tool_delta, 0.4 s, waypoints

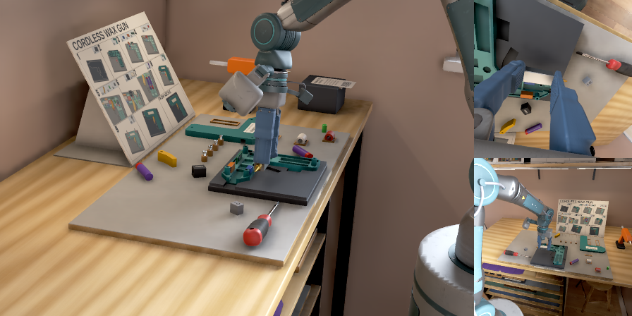R 76 543 1488, -6 98 -19, -26 -19 -95, 48. Base. Camera 628, 2 35 94, 100 -5 0

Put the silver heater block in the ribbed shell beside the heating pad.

R452498509500500500490 B500500500
